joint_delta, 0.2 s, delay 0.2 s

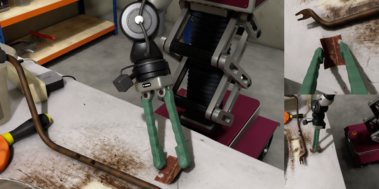R joints -22 69 -17 77 -97 -36 -57, 705 258 729, 27 47 -84, 16 -88 -45, 36. Torso joints 176. Camera 1118 496 1183, -67 -50 -55, -59 81 -1

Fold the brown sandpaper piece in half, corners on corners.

R577540541448502384489499
